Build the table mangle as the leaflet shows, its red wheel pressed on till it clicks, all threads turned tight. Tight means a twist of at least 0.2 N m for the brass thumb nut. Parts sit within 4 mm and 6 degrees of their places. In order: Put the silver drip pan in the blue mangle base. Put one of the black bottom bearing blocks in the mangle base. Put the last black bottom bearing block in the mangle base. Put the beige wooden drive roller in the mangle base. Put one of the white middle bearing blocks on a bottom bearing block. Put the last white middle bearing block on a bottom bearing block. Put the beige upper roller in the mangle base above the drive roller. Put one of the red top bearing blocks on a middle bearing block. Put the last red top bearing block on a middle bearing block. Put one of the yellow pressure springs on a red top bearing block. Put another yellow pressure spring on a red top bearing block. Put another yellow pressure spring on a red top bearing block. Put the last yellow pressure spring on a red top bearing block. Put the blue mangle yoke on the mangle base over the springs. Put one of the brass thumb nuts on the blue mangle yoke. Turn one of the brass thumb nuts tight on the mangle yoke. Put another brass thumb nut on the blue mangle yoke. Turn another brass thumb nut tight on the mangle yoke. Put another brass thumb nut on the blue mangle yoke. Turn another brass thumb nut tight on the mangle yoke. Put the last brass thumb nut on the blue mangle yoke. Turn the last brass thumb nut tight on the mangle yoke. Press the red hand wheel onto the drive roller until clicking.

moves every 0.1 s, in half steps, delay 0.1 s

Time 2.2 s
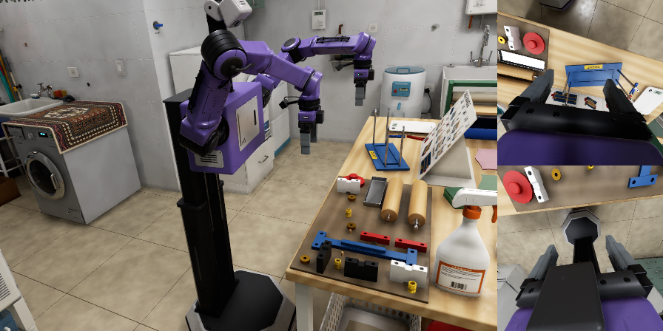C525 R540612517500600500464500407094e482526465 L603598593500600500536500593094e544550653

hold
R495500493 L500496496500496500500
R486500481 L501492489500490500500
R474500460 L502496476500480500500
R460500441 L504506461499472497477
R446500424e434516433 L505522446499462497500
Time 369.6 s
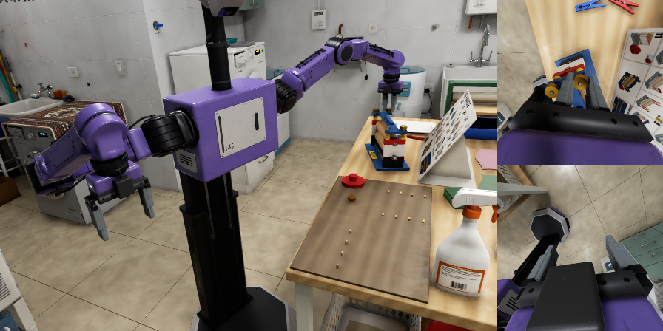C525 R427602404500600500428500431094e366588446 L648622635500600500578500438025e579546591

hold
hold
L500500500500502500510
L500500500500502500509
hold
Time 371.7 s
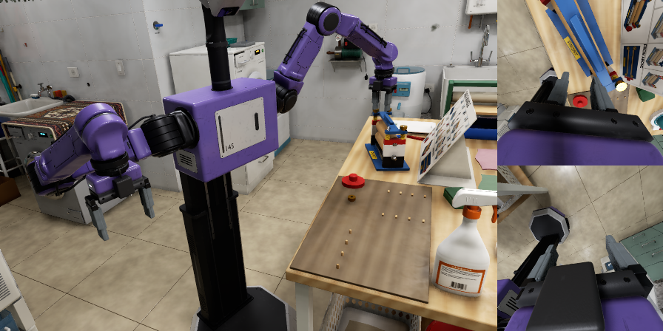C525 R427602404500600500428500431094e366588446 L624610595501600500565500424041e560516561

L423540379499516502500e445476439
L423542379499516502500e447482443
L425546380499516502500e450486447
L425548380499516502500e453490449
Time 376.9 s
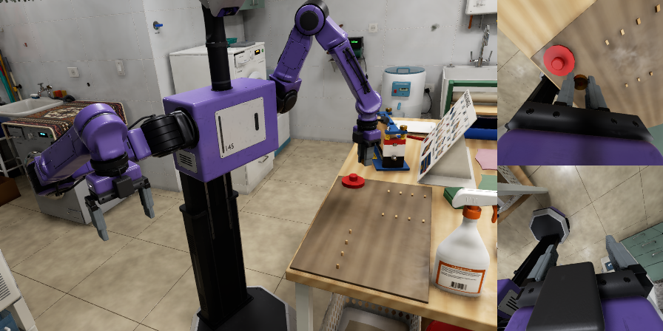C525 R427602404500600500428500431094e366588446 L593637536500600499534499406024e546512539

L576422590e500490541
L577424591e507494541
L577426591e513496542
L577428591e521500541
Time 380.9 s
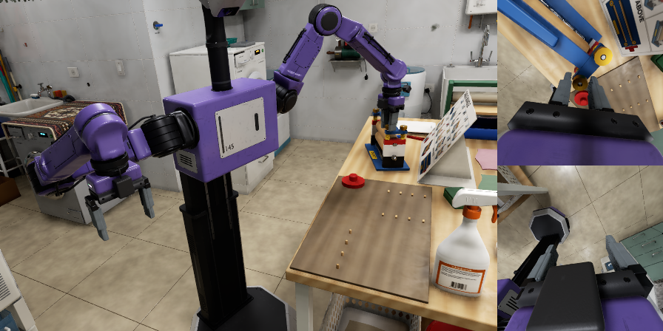C525 R427602404500600500428500431094e366588446 L626622574500600500535500407033e561516560

L501500498500364500500e510512432
L501500498500356500500
L500500500500352500500
L500500500500352500500e510522437
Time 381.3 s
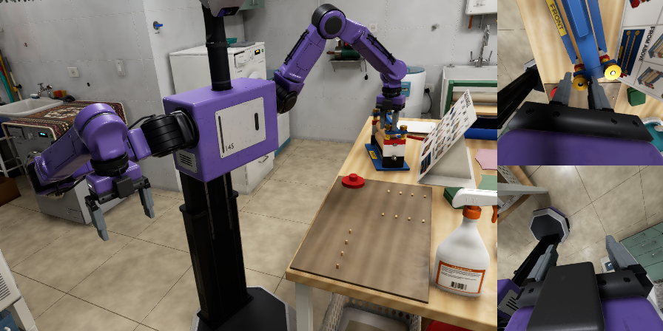C525 R427602404500600500428500431094e366588446 L626622574500600500585500447033e562518551

L500500500500352500500
L500500500500352500500e510528441
L500500500500350500500
L500500500500350500500
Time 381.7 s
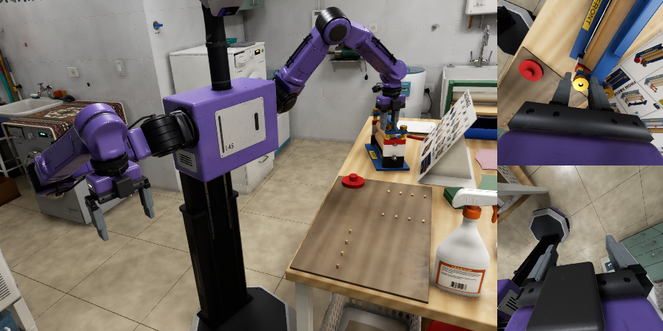C525 R427602404500600500428500431094e366588446 L626622574500600500597500525033e564521541

L500500500500350500500e508528456
L500500500500352500500
L500500500500352500500e508528461
L500500500500352500500
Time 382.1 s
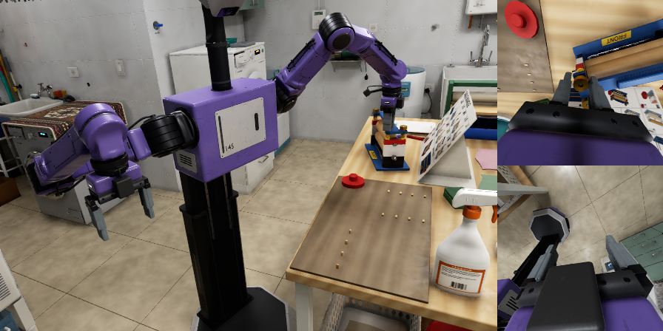C525 R427602404500600500428500431094e366588446 L626622574500600500547500588033e565526534

L500500500498350499500e508526470
L502500501498350499500
L500500500498350499500
L500500500500350500500e508522477
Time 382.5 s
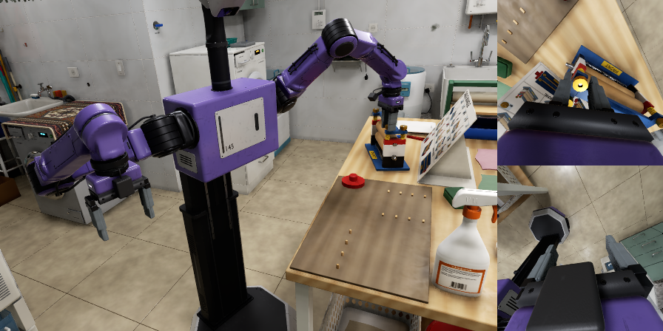C525 R427602404500600500428500431094e366588446 L626622574500600500468500595033e566530529

L500502500499350502500
L500502500499350502500e507522479
L500500500500352500500
L500500500500352500500e504520481
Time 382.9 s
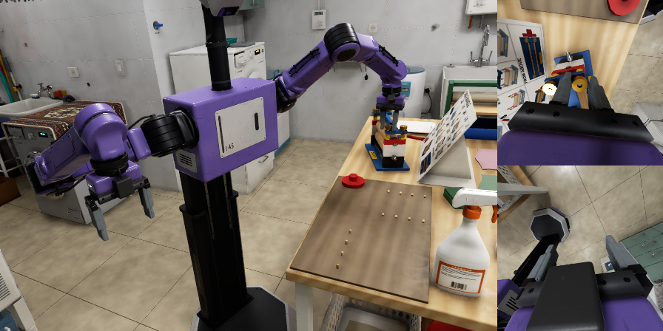C525 R427602404500600500428500431094e366588446 L626622574500600500409500541033e567533526

L500500500500352500500
L499500502500350500500e503516486
L500500500500350500500
L500500500500350500500e502514488
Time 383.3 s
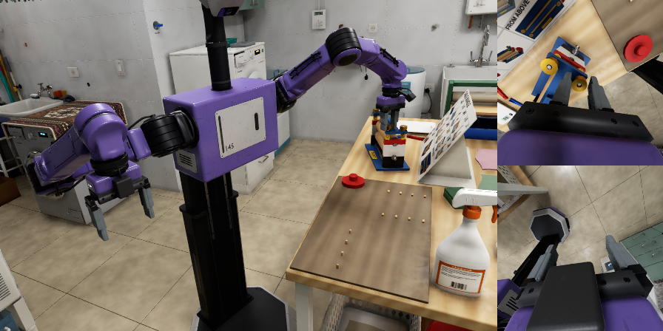C525 R427602404500600500428500431094e366588446 L626622574500600500407500462033e568535523

L500500500500350500500
L500500500500374500500e501514489
L500500500500418500500
hold
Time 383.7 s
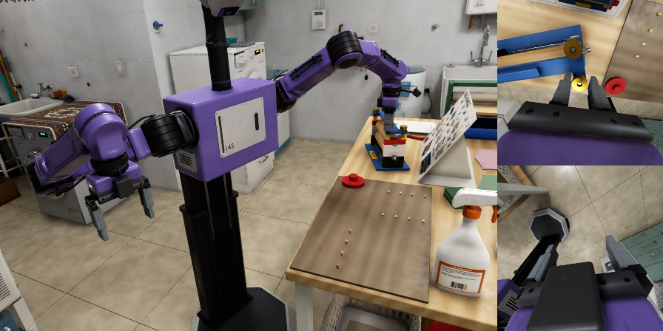C525 R427602404500600500428500431094e366588446 L626622574500600500463500407033e568537522

hold
hold
hold
L500500500500500500483
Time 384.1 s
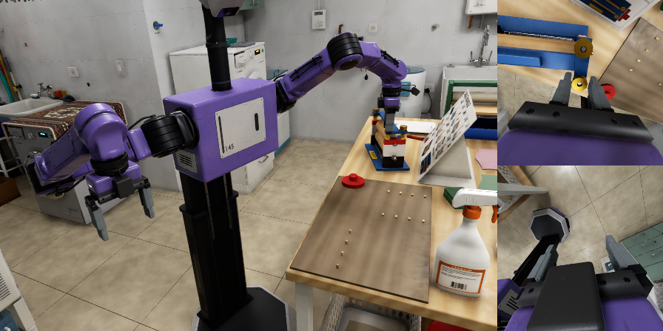C525 R427602404500600500428500431094e366588446 L626622574500600500479500402033e568538521

hold
hold
hold
L501500498500508500500
L501500498500546500500
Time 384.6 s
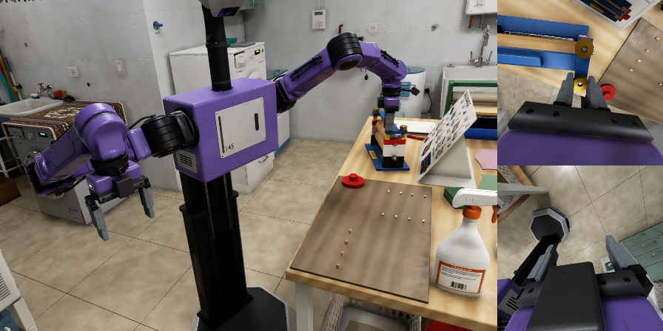C525 R427602404500600500428500431094e366588446 L626622575500600500479500402025e568538521

L501500498500592500500e499492506
L501500498500628500500
L501500498500646500500e498488508
L499500497500652500500
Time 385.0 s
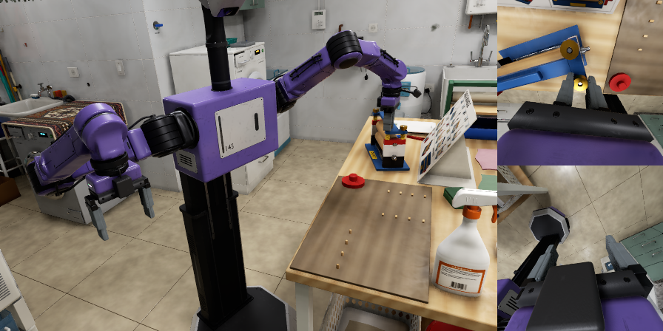C525 R427602404500600500428500431094e366588446 L626622575500600500437500422025e568537522

L499500497500654500500e497488510
L499500497500656500500
L499500497500656500500e498486512
L497500496500656500500
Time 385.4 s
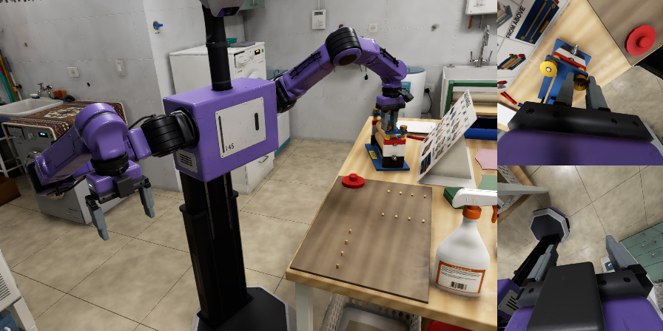C525 R427602404500600500428500431094e366588446 L626622575500600500400500494025e567535524

L497500496500654500500e496484516
L497500496499654502500
L497500496499654502500e496482520
L497500496499656502500
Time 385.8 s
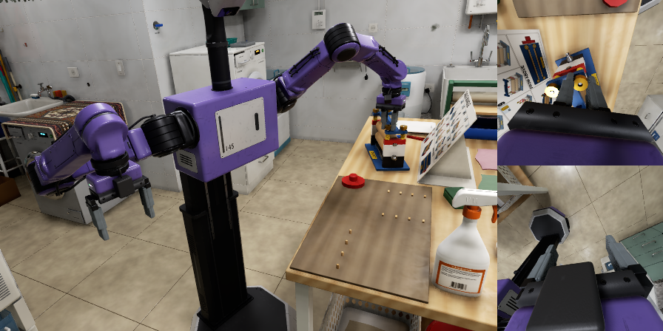C525 R427602404500600500428500431094e366588446 L626622575501600501429500570025e567532526

L497500498499656502500e495478525
L497500498499656502500
L497500498500654500500e495476529
L497500498500654500500
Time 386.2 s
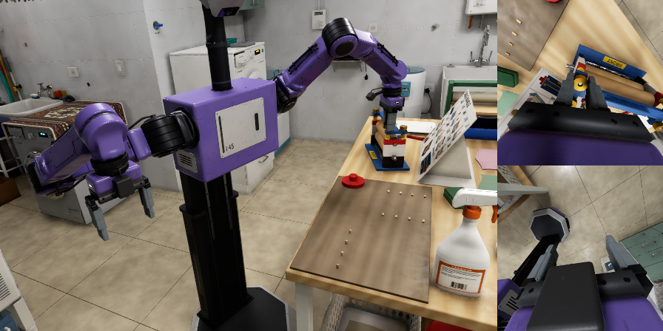C525 R427602404500600500428500431094e366588446 L626622575501600500505500600025e566529530

L497500498500654500500e493476533
L496500500502654501500
L496500500502656501500
L497500501500656500500e493474546
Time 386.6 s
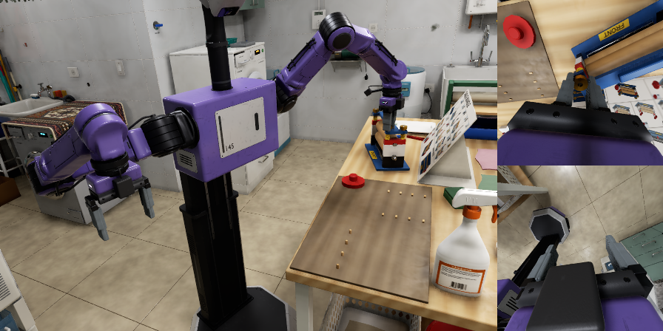C525 R427602404500600500428500431094e366588446 L626622574501600500577500564025e565525535

L497500501500656500500
L497500501500654500500
L497500501500654500500
L497500501500654500500e490480563
